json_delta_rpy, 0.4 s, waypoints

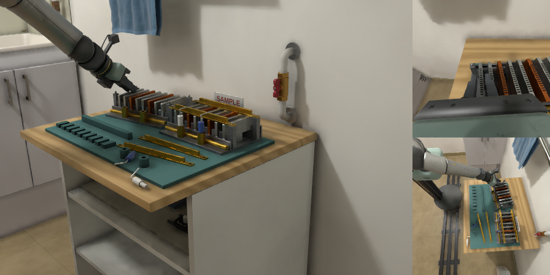R 661 -189 85, 75 14 -65, 18 -98 0, 18. Base. Camera -59 -1367 400, 62 71 -34, 75 -66 -2

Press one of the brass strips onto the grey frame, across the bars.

{"arm": {"position": {"x": 1.6, "y": -28.2, "z": 30.0}, "rotation": {"roll": -1.2, "pitch": 1.3, "yaw": -8.8}}, "base": {"forward": 0.1, "left": 0.0, "turn_left": 0.0}}
